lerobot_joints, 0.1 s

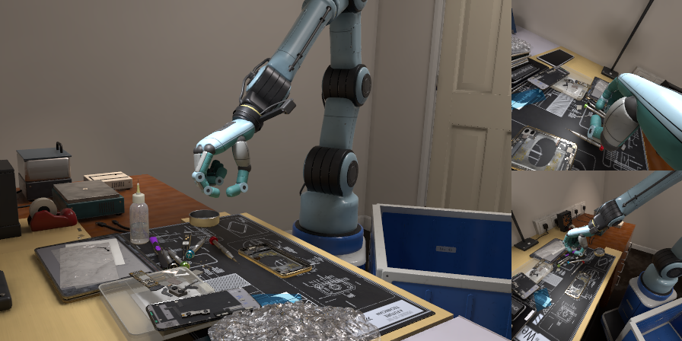R joints -68 -18 19 129 -51 8 75, 427 462 116, -8 24 -97, 70 71 12, 5, tips 21 39 128, 21 72 130, 7 52 89, -12 48 78, -25 47 71. Camera 180 1314 361, 21 -96 -21, -98 -21 2
{"j1.pos": -68.5, "j2.pos": -17.8, "j3.pos": 18.7, "j4.pos": 128.9, "j5.pos": -51.2, "j6.pos": 7.7, "j7.pos": 75.3, "grip.pos": 5, "thumb_x.pos": 20.7, "thumb_y.pos": 39.1, "thumb_z.pos": 127.6, "index_x.pos": 21.2, "index_y.pos": 72.4, "index_z.pos": 129.7, "middle_x.pos": 7.5, "middle_y.pos": 51.8, "middle_z.pos": 88.5, "ring_x.pos": -11.6, "ring_y.pos": 47.9, "ring_z.pos": 78.3, "little_x.pos": -25.4, "little_y.pos": 46.6, "little_z.pos": 71.0}

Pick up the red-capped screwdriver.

{"j1.pos": -68.5, "j2.pos": -16.3, "j3.pos": 16.5, "j4.pos": 130.3, "j5.pos": -49.3, "j6.pos": 7.0, "j7.pos": 73.4, "grip.pos": 5, "thumb_x.pos": 20.5, "thumb_y.pos": 38.7, "thumb_z.pos": 127.7, "index_x.pos": 21.4, "index_y.pos": 72.4, "index_z.pos": 129.1, "middle_x.pos": 7.4, "middle_y.pos": 51.6, "middle_z.pos": 88.3, "ring_x.pos": -11.7, "ring_y.pos": 47.9, "ring_z.pos": 78.4, "little_x.pos": -25.3, "little_y.pos": 46.6, "little_z.pos": 71.1}
